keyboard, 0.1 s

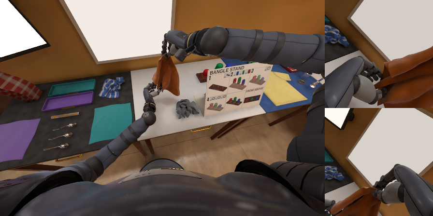R 14 278 455, -32 87 38, -56 -50 66, 0, tips 16 39 126, 22 52 126, 6 53 127, -12 47 122, -27 49 109. L -28 479 455, 61 11 78, 79 1 -62, 26, tips 15 -26 124, 21 -67 126, 4 -67 126, -12 -68 122, -28 -70 109. Base. Head -3 58. Camera 1429, 0 85 53, 100 0 0

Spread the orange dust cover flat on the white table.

L> x1
